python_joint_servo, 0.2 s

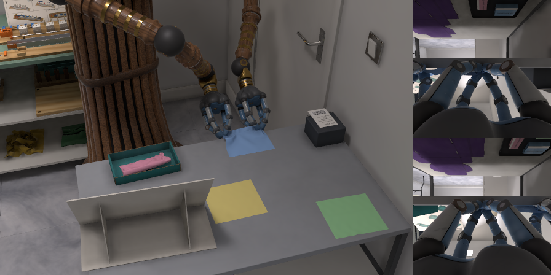R joints -31 78 -134 90 45 -101 112, 501 192 10, 84 -22 -50, 52 60 61, 6, tips 0 -13 179, 13 0 179, 0 13 179, -12 0 179. L joints 103 65 -142 122 -32 -26 37, 543 341 12, 84 -22 -50, -16 77 -61, 8, tips 0 14 177, 14 1 176, 0 -13 177, -13 0 177. Torso joints 347. Base. Camera 1887 -675 1296, -68 39 -62, 50 86 -1
right.servo_j([-0.548, 1.362, -2.345, 1.572, 0.785, -1.766, 1.947])
right.gripper.move(0.006)
right.move_thumb(0.000, -0.013, 0.179)
right.move_index(0.013, 0.000, 0.179)
right.move_middle(0.000, 0.013, 0.179)
right.move_ring(-0.012, 0.000, 0.179)
left.servo_j([1.795, 1.138, -2.484, 2.121, -0.558, -0.457, 0.637])
left.gripper.move(0.008)
left.move_thumb(0.000, 0.014, 0.177)
left.move_index(0.014, 0.001, 0.176)
left.move_middle(0.000, -0.013, 0.177)
left.move_ring(-0.013, 0.000, 0.177)
torso.move(0.347)
base.move(0.000, 0.000, 0.000)

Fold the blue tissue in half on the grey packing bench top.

right.gripper.move(0.000)
right.move_thumb(0.000, -0.012, 0.179)
right.move_index(0.007, 0.003, 0.176)
right.move_middle(0.001, 0.004, 0.173)
right.move_ring(-0.008, 0.003, 0.176)
left.gripper.move(0.006)
left.move_index(0.013, 0.000, 0.176)
left.move_middle(0.000, -0.012, 0.176)
left.move_ring(-0.012, 0.000, 0.176)
